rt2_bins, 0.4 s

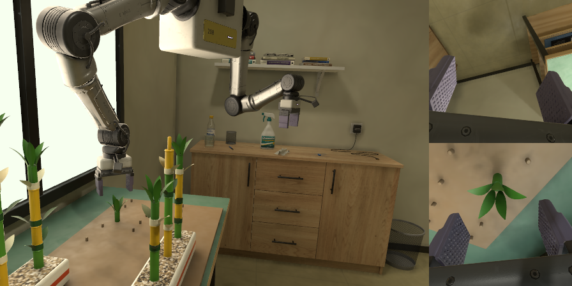R -16 -392 118, 0 0 -100, -32 -95 0, 80. L 273 264 309, 0 0 -100, 0 -100 0, 94. Base. Camera 758 -923 441, -58 79 -18, 80 60 4

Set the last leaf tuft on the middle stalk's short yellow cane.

0 134 125 111 128 128 128 37 128 128 128 128 128 128 0 128 128 128
